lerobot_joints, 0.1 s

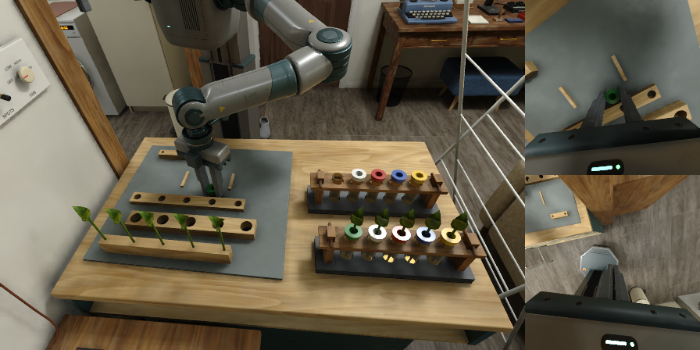R joints 127 38 -86 128 130 -93 92, 373 -142 1259, 0 0 -100, 0 -100 0, 2. L joints 75 56 -84 100 81 -86 41, 592 369 904, -1 0 -100, 5 100 0, 34. Torso joints 747. Base. Camera 998 744 1485, -62 -33 -71, -43 90 -5
{"right_j1.pos": 127.4, "right_j2.pos": 38.0, "right_j3.pos": -85.8, "right_j4.pos": 127.5, "right_j5.pos": 129.9, "right_j6.pos": -93.0, "right_j7.pos": 91.7, "right_grip.pos": 2, "left_j1.pos": 74.9, "left_j2.pos": 56.4, "left_j3.pos": -83.6, "left_j4.pos": 100.5, "left_j5.pos": 80.8, "left_j6.pos": -85.6, "left_j7.pos": 41.1, "left_grip.pos": 27, "t1.pos": 747.4, "forward.pos": 0.0, "left.pos": 0.0, "turn_left.pos": 0.0}

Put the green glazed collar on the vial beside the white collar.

{"right_j1.pos": 127.4, "right_j2.pos": 38.1, "right_j3.pos": -85.8, "right_j4.pos": 127.6, "right_j5.pos": 129.9, "right_j6.pos": -93.0, "right_j7.pos": 91.8, "right_grip.pos": 5, "left_j1.pos": 76.0, "left_j2.pos": 56.9, "left_j3.pos": -82.9, "left_j4.pos": 101.6, "left_j5.pos": 81.4, "left_j6.pos": -86.7, "left_j7.pos": 41.5, "left_grip.pos": 24, "t1.pos": 747.5, "forward.pos": 0.0, "left.pos": -0.1, "turn_left.pos": 0.0}
